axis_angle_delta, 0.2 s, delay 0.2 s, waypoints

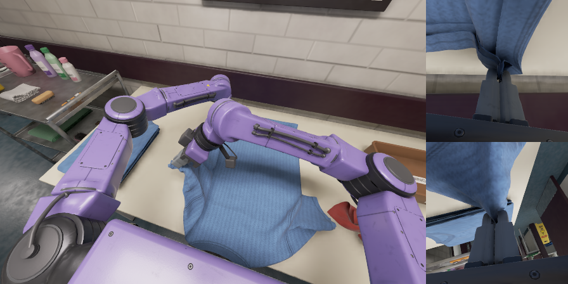R 314 186 176, -21 61 -76, -98 -13 16, 5. L 748 177 65, 58 14 -80, 0 99 17, 4. Base. Head 17 52. Camera 122 22 557, 59 18 -78, 29 -96 0

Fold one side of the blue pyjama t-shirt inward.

right position: 0.5 -1.5 0.7; rotation: 0.00 -0.90 -0.44 0.8; gripper: 0.6
left position: -0.2 -0.8 0.2; rotation: -0.98 0.09 0.16 1.0; gripper: 0.0
base: 0.0 0.0 0.0
head: -0.2 0.0
